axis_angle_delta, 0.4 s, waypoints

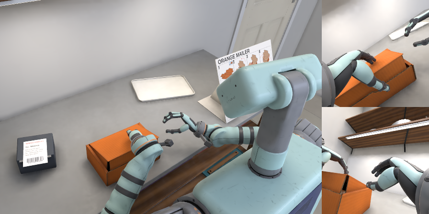R 473 -127 922, 42 85 -32, 62 -1 78, 26, tips 13 20 104, 18 59 105, 3 59 105. L 457 11 909, 19 -31 -93, -98 3 -21, 76, tips 12 5 104, 17 -84 105, 3 -84 105. Base. Camera -92 443 1669, 57 -53 -63, -61 -78 10

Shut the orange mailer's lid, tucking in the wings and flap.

right position: 0.0 0.0 0.0; gripper: 2.6; thumb: 0.0 -0.1 0.0; index: 0.0 0.0 0.0; middle: 0.0 0.0 0.0
left position: -0.7 -0.1 -0.1; rotation: 0.02 0.98 0.18 6.7; gripper: 7.6; thumb: 0.0 0.0 0.0; index: 0.0 0.0 0.0; middle: 0.0 0.0 0.0
base: 0.0 0.0 0.0
